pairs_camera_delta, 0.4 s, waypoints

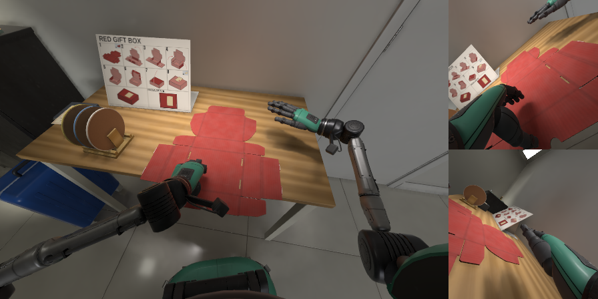R 221 -86 619, -54 19 82, -61 -76 -22, 28, tips 60 101 76, 26 139 102, 4 150 106, -17 142 101, -39 120 89. L -78 110 483, 0 52 85, -16 84 -51, 83, tips 15 2 124, 21 -96 125, 4 -96 125, -12 -97 122, -28 -97 106. Base. Camera 1245, 2 -63 -77

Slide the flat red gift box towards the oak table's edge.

R: position x=+0 y=-1 z=+0 rotation rx=-0.1 ry=+0.4 rz=+0.2 grip=-28 thumb thumb_x=-23 thumb_y=-21 thumb_z=+18 index index_x=+3 index_y=-23 index_z=+17 middle middle_x=+1 middle_y=-110 middle_z=-32 ring ring_x=+7 ring_y=-105 ring_z=-22 little little_x=+14 little_y=-80 little_z=-3 | L: position x=+0 y=-1 z=+0 rotation rx=-0.3 ry=+0.0 rz=+0.1 grip=-1 thumb thumb_x=+0 thumb_y=+0 thumb_z=+0 index index_x=+0 index_y=+0 index_z=+0 middle middle_x=+0 middle_y=+0 middle_z=+0 ring ring_x=+0 ring_y=-1 ring_z=+0 little little_x=+0 little_y=-1 little_z=+0 | base forward=+0 left=-1 turn_left=+0.0
